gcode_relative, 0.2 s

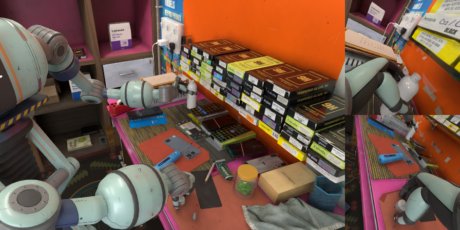R 526 151 14, 1 0 -100, 0 100 0, 42, tips 15 18 124, 24 75 125, 6 75 125, -10 40 66. L 384 736 104, 66 63 -41, 69 -72 0, 64, tips 15 -7 124, 24 -86 125, 6 -86 126, -10 -40 66. Camera 687 -360 671, -29 79 -53, 94 34 0

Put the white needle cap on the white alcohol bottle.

T1 G91 G1 X0.0 Y0.0 Z0.0 A0.0 B0.0 C0.0 S39.4
T1 M100 (thumb) -0.1 2.5 0.0
T1 M100 (index) 0.0 -3.7 -0.1
T1 M100 (middle) 0.0 -2.6 0.0
T2 G91 G1 X0.0 Y0.0 Z0.0 A0.0 B0.0 C0.0 S58.5
T2 M100 (thumb) 0.0 -4.7 0.0
T2 M100 (index) 0.0 3.7 0.0
T2 M100 (middle) 0.0 4.1 0.0
